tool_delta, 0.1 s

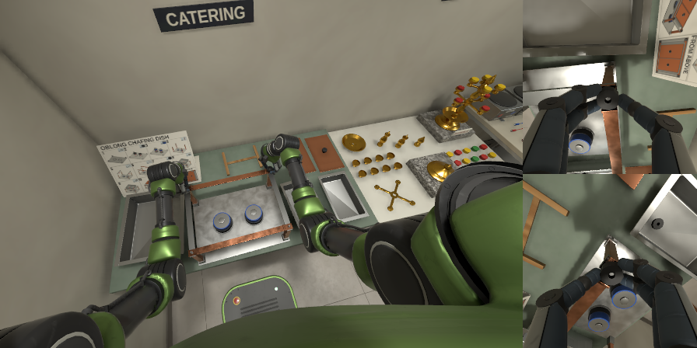R 40 828 550, 1 100 0, 83 -1 -56, 20, tips 0 -18 144, 12 18 146, -12 18 146. L -345 826 448, 0 100 0, -7 1 100, 19, tips 0 17 144, 12 -19 146, -12 -18 146. Base. Camera 1026, 0 85 53, 100 0 0

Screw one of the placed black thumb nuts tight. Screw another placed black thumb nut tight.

R500501500501499518485t500527486i500477491m500478491 L500500499499500518485t500472485i500526488m500524489 B500500500
